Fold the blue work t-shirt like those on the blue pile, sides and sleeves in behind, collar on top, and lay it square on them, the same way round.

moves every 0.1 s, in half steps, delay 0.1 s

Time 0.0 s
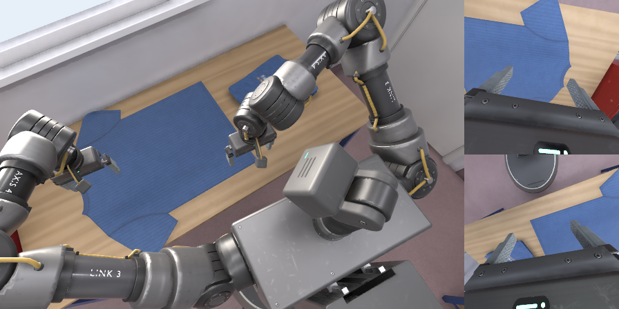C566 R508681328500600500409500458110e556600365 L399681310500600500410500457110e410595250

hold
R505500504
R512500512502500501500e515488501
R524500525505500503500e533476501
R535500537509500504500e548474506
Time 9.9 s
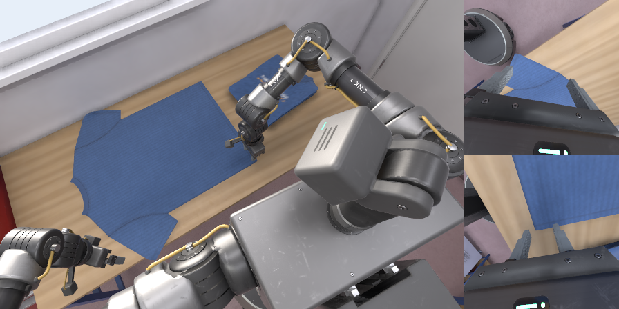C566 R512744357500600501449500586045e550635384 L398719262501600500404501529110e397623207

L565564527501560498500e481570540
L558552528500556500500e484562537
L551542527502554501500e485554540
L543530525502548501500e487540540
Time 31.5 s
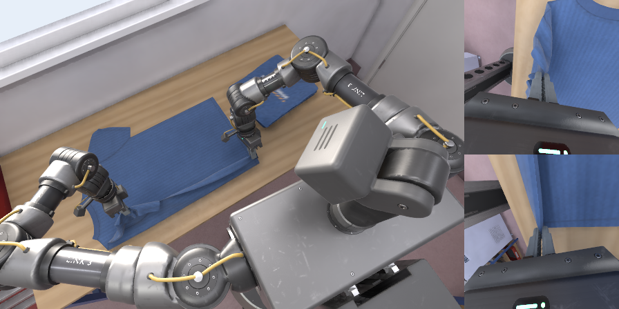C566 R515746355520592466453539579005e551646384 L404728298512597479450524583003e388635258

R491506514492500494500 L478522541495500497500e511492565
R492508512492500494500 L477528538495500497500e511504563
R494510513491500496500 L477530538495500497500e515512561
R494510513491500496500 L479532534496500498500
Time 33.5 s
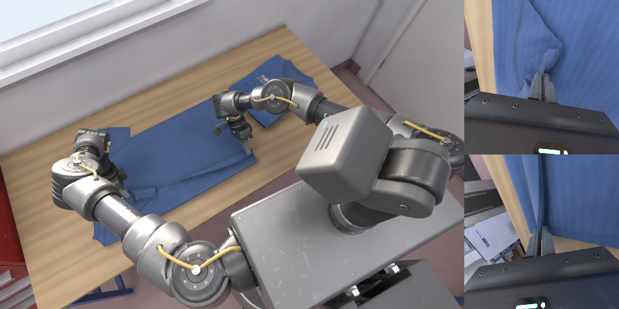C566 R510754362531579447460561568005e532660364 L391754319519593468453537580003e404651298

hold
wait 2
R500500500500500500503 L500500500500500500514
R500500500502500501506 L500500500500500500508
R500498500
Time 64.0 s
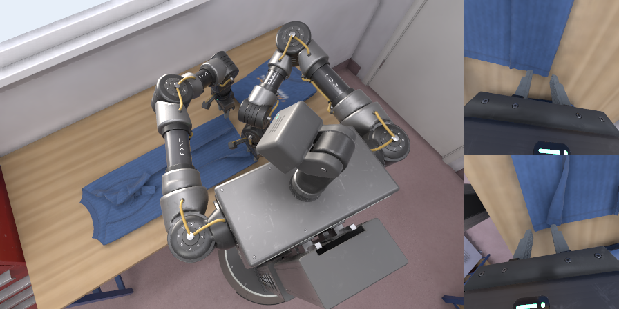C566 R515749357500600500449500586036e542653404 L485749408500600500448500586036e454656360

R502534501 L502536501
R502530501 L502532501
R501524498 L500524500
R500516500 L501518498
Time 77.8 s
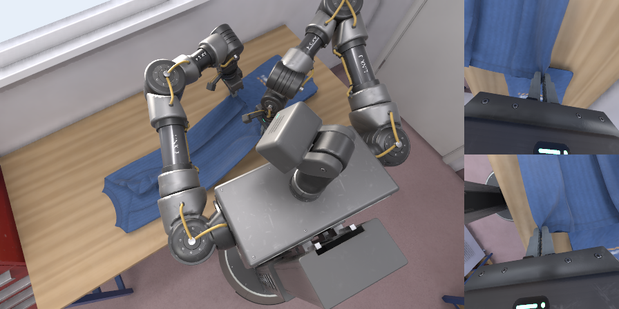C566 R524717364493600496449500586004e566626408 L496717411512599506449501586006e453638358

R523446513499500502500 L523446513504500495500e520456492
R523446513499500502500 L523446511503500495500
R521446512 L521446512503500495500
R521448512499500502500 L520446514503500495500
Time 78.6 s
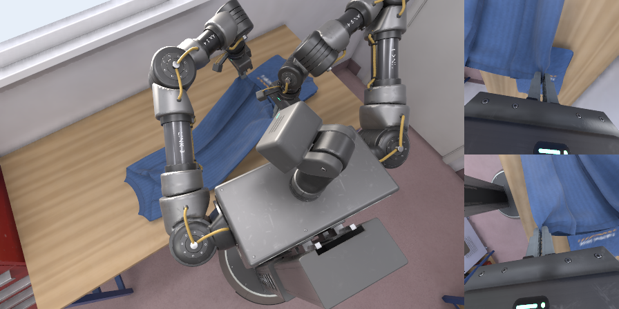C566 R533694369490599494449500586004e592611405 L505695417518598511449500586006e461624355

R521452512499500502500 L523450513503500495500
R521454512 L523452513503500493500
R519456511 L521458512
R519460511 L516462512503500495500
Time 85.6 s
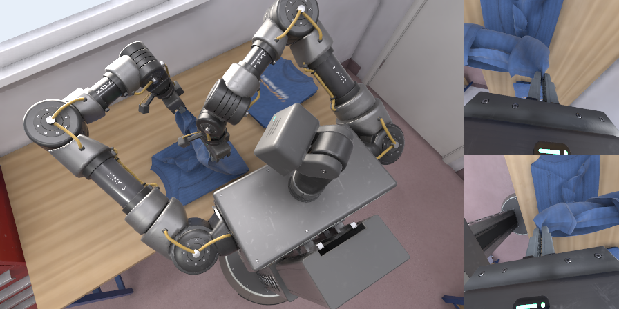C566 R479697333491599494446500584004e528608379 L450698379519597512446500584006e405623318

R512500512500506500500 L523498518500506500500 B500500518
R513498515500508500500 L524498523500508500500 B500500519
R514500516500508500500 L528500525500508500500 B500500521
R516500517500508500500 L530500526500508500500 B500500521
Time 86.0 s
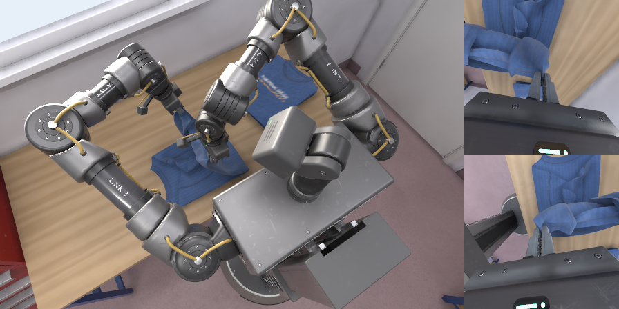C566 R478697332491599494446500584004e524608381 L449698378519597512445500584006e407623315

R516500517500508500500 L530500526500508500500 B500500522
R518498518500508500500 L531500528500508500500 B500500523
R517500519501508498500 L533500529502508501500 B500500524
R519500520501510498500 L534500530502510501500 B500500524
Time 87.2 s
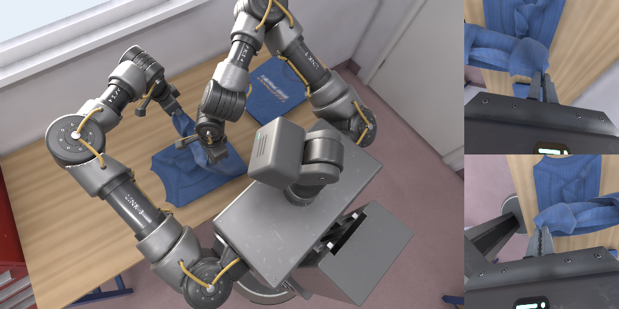C566 R478697331491599494445500583004e512608387 L448698377519597512444500583006e418622308

R521498521500510500500 L538498532500510500500 B500500523
R521498521500510500500 L538498532500512500500 B500500522
R518500522500510500500 L535500533500510500500 B500500523
R518500522500510500500 L533500532500510500500 B500500522
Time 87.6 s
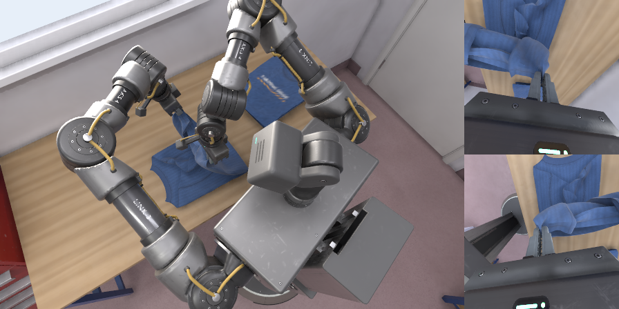C566 R478697331491599494445500583004e508607389 L448698377519597513444500583006e425622307

R517500519501510498500 L533500529500510500500 B500500521
R517500519500508500500 L533498529502510501500 B500500519
R518500518500508500500 L533498527502508501500 B500500518
R518500518500508500500 L532500526500508500500 B500500517
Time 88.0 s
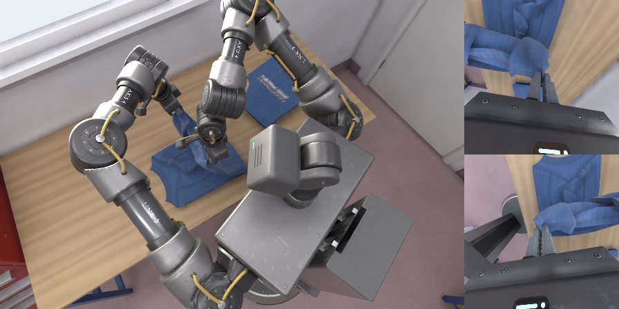C566 R478697332491599494445500583004e504607391 L449697378519597513445500583006e430622306

R516498517500508500500 L528500525500508500500 B500500516
R514500516500508500500 L526500524500508500500 B500500514
R513500515500508500500 L524500523500506500500 B500500513
R512500512500506500500 L523500520500506500500 B500500512
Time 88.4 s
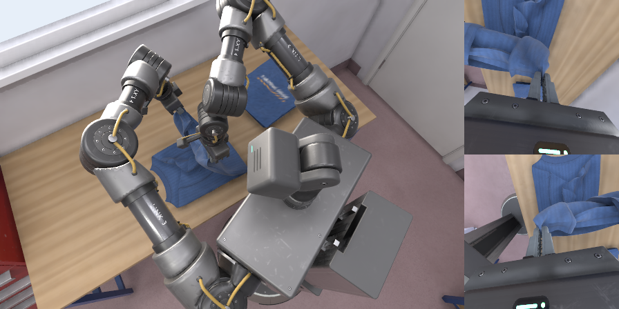C566 R479697332491599494446500584004e502607392 L450698379519597512446500584006e435623307

R510498512500504500500 L521500517500506500500 B500500510
R509498509500504500500 L517498515 B500500508
R509500509500504500500 L515500514500504500500 B500500507
R507500508500504500500 L514500511500504500500 B500500505
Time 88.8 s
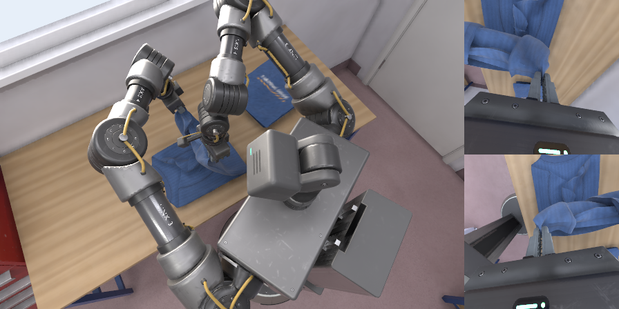C566 R479697333491599494446500584004e500606393 L451697380519597512446500584006e438623307

R505500507500504500500 L511500510 B500500503
R506500505 L509498509502502501500
R505500504500502500500 L508500506
L505500503500502500500
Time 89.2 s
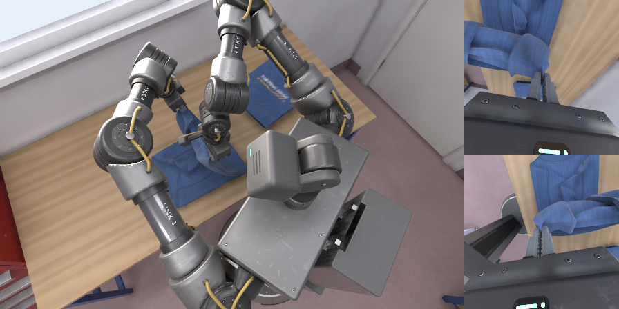C566 R480697334491599494447500585004e501606394 L452697381519597512447500585006e440623308

R502500501 L504500502
R502500501
hold
hold
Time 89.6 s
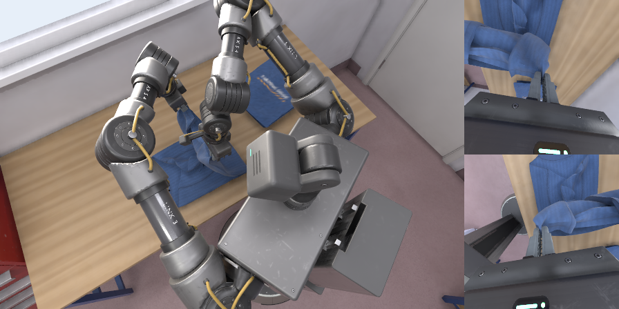C566 R480697334491599494448500585004e501606394 L453698381519597512448500585006e441624309

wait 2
R498502499 L498502499
R495506497 L495506497501500498500
R490510493501500498500 L490510493
R486514491502500496500 L486512491502500496500
R481518489503500495500 L481516489504500497500
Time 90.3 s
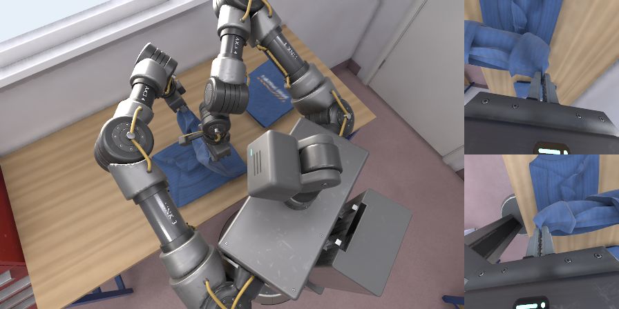C566 R479698334491599494448500585004e500607394 L452699381520597512448500585006e440624308

R477522487504500495500 L477522487504500495500
R474528485504500495500 L474528485503500493500
R471532482504500495500 L472532484503500493500
R469536481503500493500 L468536482503500493500
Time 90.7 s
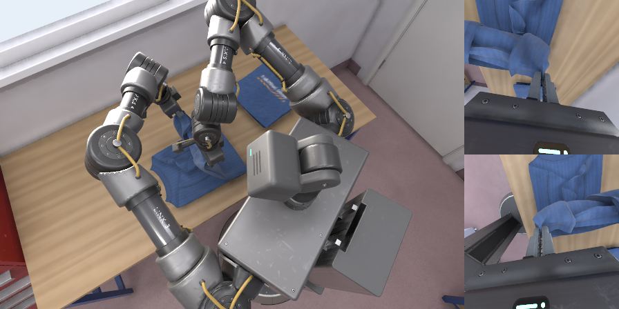C566 R475703331495600497448500585004e492612387 L447703378524596514448500585006e431629304

R468538482503500493500 L468538482506500492500
R468540482505500494500 L469540481506500492500
R468540482505500494500 L469538481506500492500
R471542482505500494500 L468540482506500492500
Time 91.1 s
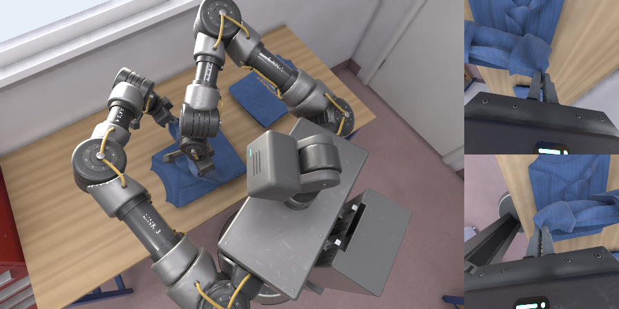C566 R468711327500600500448500585004e484618380 L441711375529594518448500585006e422635298

R473542482505500494500 L470542483504502491500
R473542482505500494500 L472542484503502493500
R472542484503500495500 L472542484505500494500
R474544485503500495500 L473544482505500494500
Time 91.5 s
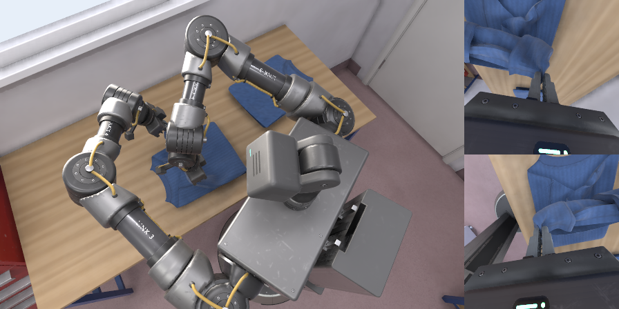C566 R463719324505600503448500586004e478624373 L435719371534592520449500586006e417642294

R474546485 L473546482504500495500
R474546485504500497500 L472546484503500495500
R474546485 L474546485503498495500
R476548486501500498500e481532466 L474548485503500495500
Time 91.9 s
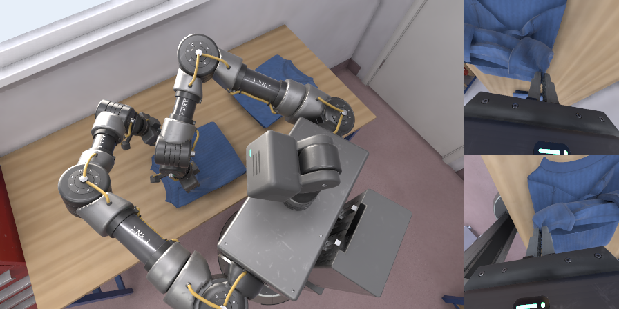C566 R458728321508600505448500586004e473632367 L430728368538590523449500586006e413649291

R477548484501500498500 L474548485504500495500
R478550485502500496500 L476550486504500495500
R478550485502500496500 L477550484504498495500
R479548488502500496500 L477548487503500495500
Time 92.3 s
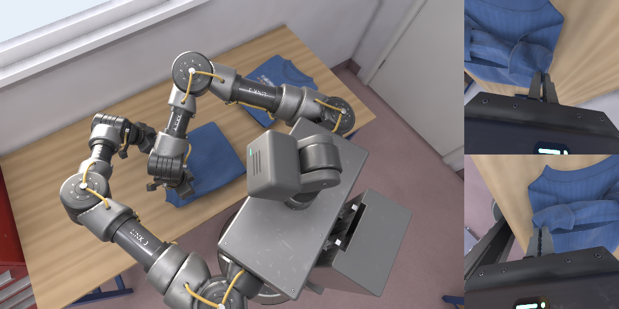C566 R453738318511599506448500586004e470639361 L425738365541588525448500586006e410657288

R481546489503500499500 L479548488503500495500
R485542490503500499500 L483544489503500495500
R486538491e492540480 L485538490
R487532494501500498500e494538490 L488530492504500497500
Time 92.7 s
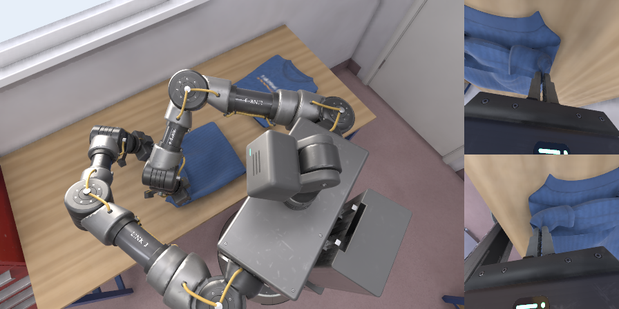C566 R449747316512599508449500586004e468646355 L421747363544586526448500586006e409663287

R491524496e495534491 L489524495
R493516497e496524494 L493518497
R497512496 L497512496
L498506499
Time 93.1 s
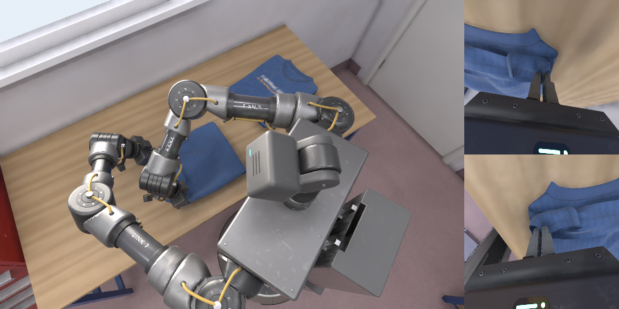C566 R448751315513599508449500586004e467651354 L419751362545585528448500586006e409666286

hold
R500500500
hold
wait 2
R500500500501500498514 L500500500499500497503
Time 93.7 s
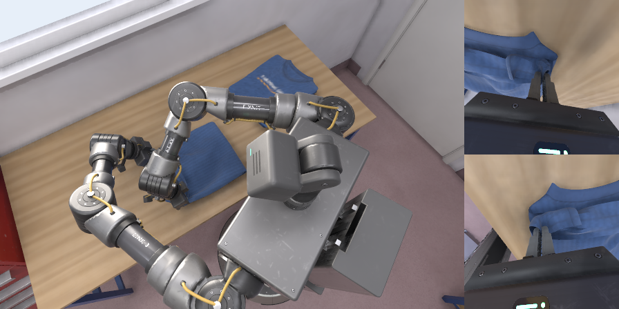C566 R448752315513599508448500586004e467652354 L419752362545585528448499586006e409666287

R500500500500500500510 L500500500499500497509
L500500500500500500500
R500500500500500500513 L500500500499500502517
R500500500500500500500 L500498500
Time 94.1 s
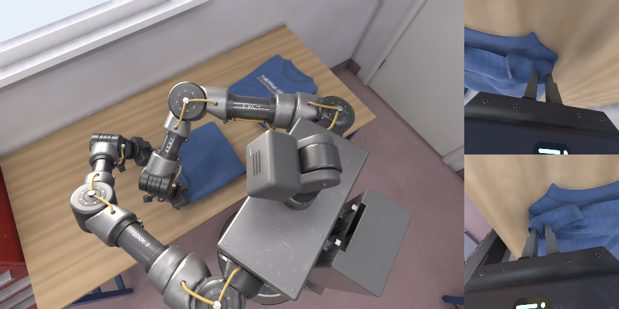C566 R447752315513599508449500586015e467652354 L419752362545585527448500586026e410667287

R500498500499500502517 L499496497499500502506
R498494499 L497494496498500504500
R498488499496500503500 L493488497495500506500
R497476496496500503500 L491476496494500508500
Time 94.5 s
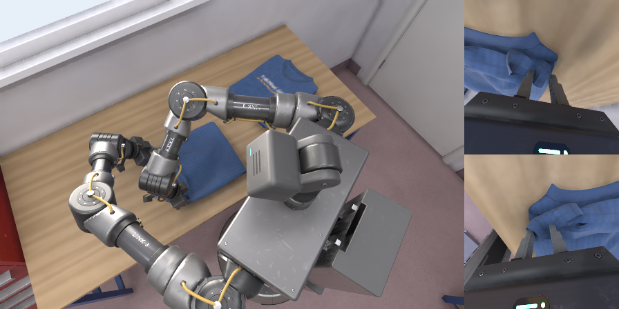C566 R447751315512599507448500586032e467651355 L418751361543586526448500586032e410665287

R498464499497500505504 L489464495493500510504
R496454498497500505500 L488454492493500510500
R497452496497500505500 L486450491494500513500
R496454498497500505500 L488454492494502513500e502448501
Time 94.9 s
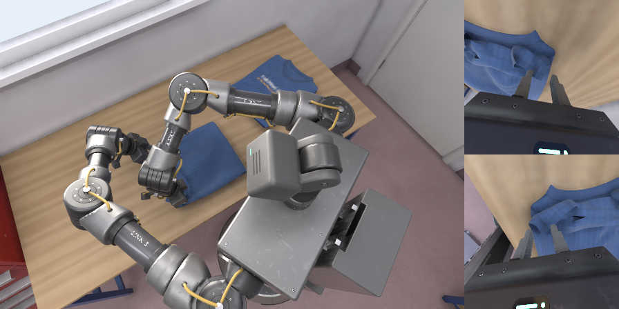C566 R447744315509599505449500586036e468647357 L416744360538590522448501586036e410659287

R499462497496502505503 L492462494492504512503
R501472498496514503500 L496472494493514510500
R504480500496524503500 L500478496495524511500
R507484499495532502500 L501484494497532512500
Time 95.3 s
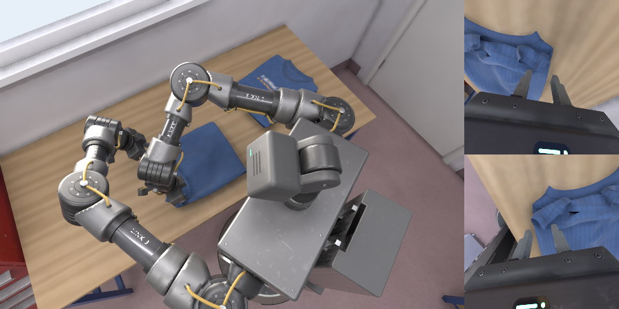C566 R446737314506600502456501590039e469642361 L415737359532594516456500590039e412649290

R511486501495532502500 L502486492496534513500
R514484503495534502500 L503486488494534513500
R519486502496532503503 L505486489494532513503
R522486504496532503500 L506486487496532513500
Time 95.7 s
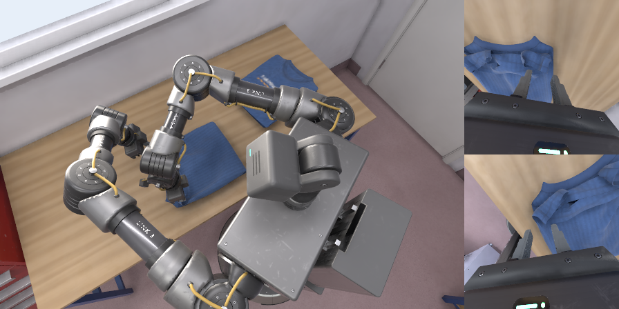C566 R449734315504600498476503597039e471642367 L415734357526596506477500597039e417643295

R525488503495532502500 L506486487496532513500
R527488504495532502500 L507488486496532513500
R530488506496532500500 L509488486495532511500
R535490506497532501500 L511490486495534511500
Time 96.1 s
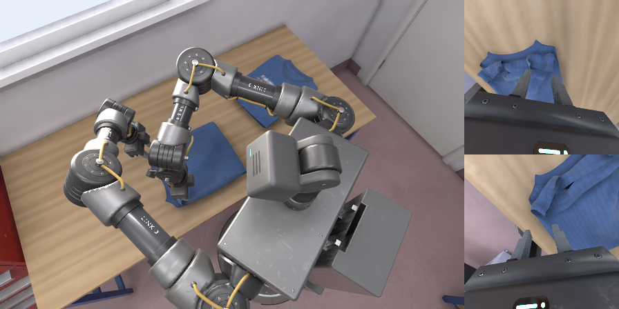C566 R454731315502600494498506600042e472643374 L416732354518598499498502600042e420638297

R539490508496532503500e512496530 L511490486494534513500
R541492507495532502500e514484527 L514492485496532513500e515482510
R542492509495534502503e516472526 L514492485496532513503e511486505
R545494508495532502500e514478522 L518494486497532512500e511486505
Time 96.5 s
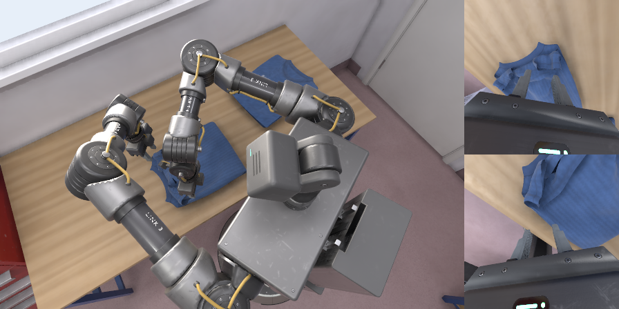C566 R462730317499600491520509598042e475640379 L419730351508599492520506598042e423634299

R547494509496532500500 L519494485495532511500e514484507
R544496510496528500500 L518494486495530511500e513486506
R539496510497526501500 L517496488496526509500e513486506
R534498508497520501500 L514498489497522507500e509490504
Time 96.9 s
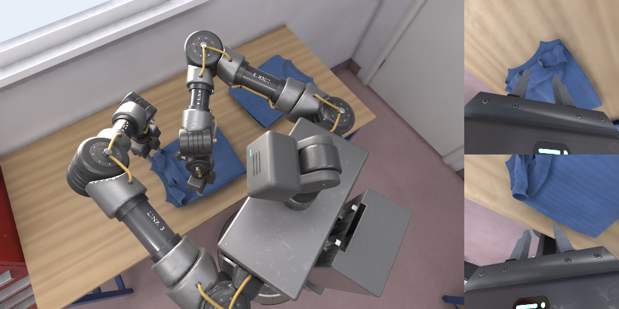C566 R470729319496599489537512592045e477639382 L422729349500599489537510592045e425631300

R529498505497516501500 L511500492498518508500e505494503
R521500503497512501500 L510500494499512506500e501502503
R514500503500508500500 L508498497498508504500e499504502
R506500501500504500500
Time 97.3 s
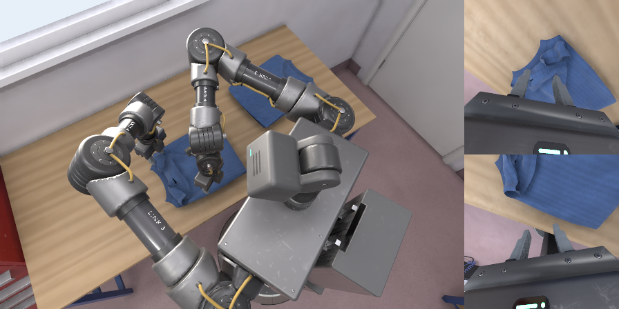C566 R475729320494599488547514587045e478638385 L424729348494599488547513587045e426630300

R503500499
hold
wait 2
B500500497
B500500487
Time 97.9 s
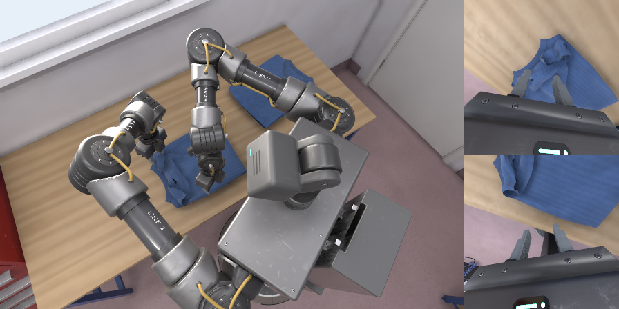C566 R475729320494599488547514587045e478638385 L424729348494599488547514587045e426631301

L500500500 B500500471
R501500503 B500500457
L505500504 B500500445
R503500504 B500500436
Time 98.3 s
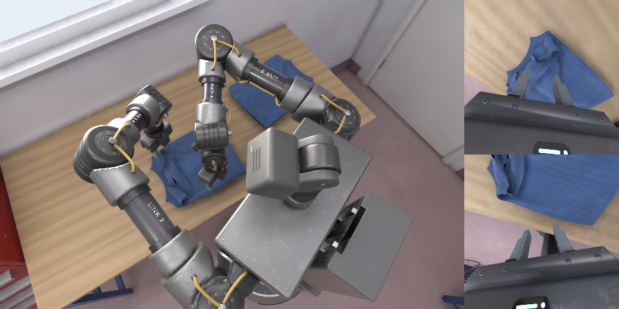C566 R478729324493599489554513583045e486638389 L429729356493599488554513583045e428631309

B500500430
B500500427
L502500501 B500500428
B500500431
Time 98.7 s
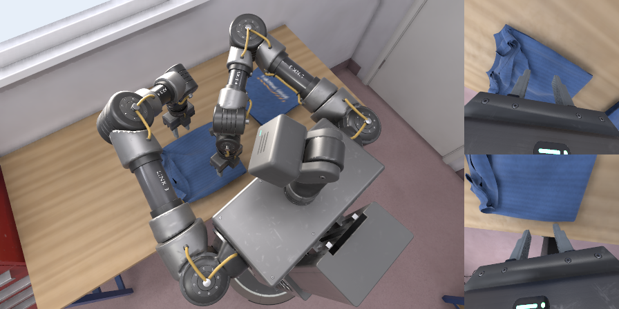C566 R490729337490599490571514569045e516638399 L450729379491599490571514569045e440631337

B500500438
B500500448
B500500461
L496498498 B500500475
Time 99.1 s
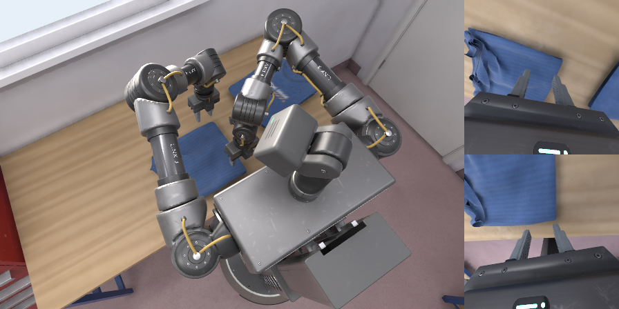C566 R502729345489599492582514555045e535638401 L470729394489599491582514555045e451631352

L495500497 B500500489
R496500498 L495500497
hold
hold
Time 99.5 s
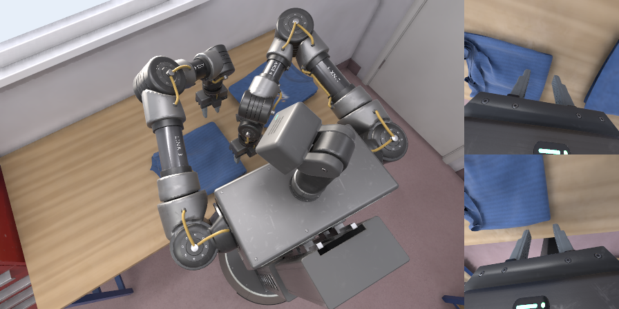C566 R503729346489599492584514553045e538639401 L473729395489599492584514553045e452631353

hold
hold
R498504499 L500504500
R496508498501500498500 L496510498501500498500
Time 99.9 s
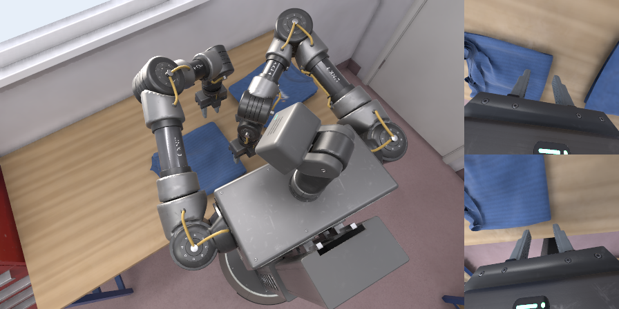C566 R503729346489599492584514553045e537639401 L473729395489599492584514553045e451631353

R495518497 L495518496
R495524496502500496500 L495524496502500496500
R494532495504502495500 L495532497504502495500
R491536496504502495497 L495536497504502495497
